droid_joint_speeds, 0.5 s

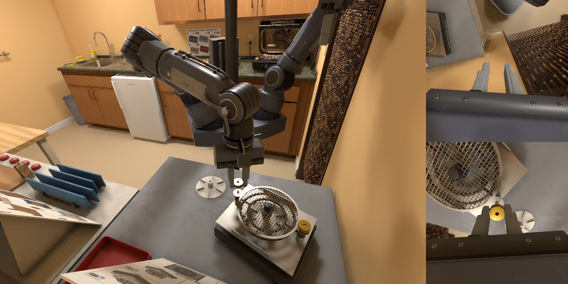R joints 15 45 40 82 -48 75 -135, 535 -160 159, 0 0 -100, -13 -99 0, 24. L joints 25 14 73 77 -29 113 79, 354 158 453, 0 0 -100, -61 79 0, 24. Torso joints 570. Base. Camera 884 -286 539, -82 15 -56, 23 97 -6

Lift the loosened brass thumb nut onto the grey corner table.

[-0.05, -0.21, -0.32, 0.08, 0.25, -0.14, 1.52, 1.00, 0.00, 0.00, 0.00, 0.00, 0.00, 0.00, 0.00, 0.78, -0.001, 0.000, 0.000, 0.000]
